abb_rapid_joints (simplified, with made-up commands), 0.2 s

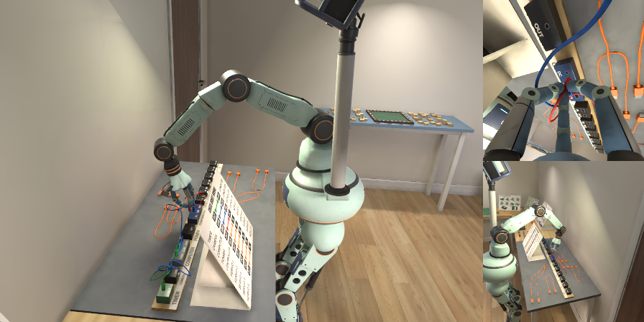R joints -17 54 79 1 63 68, 477 155 95, -35 -7 -94, 59 -79 -16, 5, tips 0 -8 147, 13 7 146, -8 5 146. Torso joints 313. Base. Camera 201 1372 843, 6 -91 -41, -100 -8 4
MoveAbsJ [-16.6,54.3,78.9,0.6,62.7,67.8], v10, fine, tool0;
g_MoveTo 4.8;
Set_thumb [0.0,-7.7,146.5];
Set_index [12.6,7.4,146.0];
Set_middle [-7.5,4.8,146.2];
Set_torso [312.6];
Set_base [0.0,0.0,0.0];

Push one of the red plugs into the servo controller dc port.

MoveAbsJ [-16.9,54.3,79.7,0.4,62.5,67.6], v40, fine, tool0;
g_MoveTo 0.0;
Set_thumb [0.0,-3.0,144.4];
Set_index [6.8,4.5,143.2];
Set_middle [-1.6,0.9,143.3];
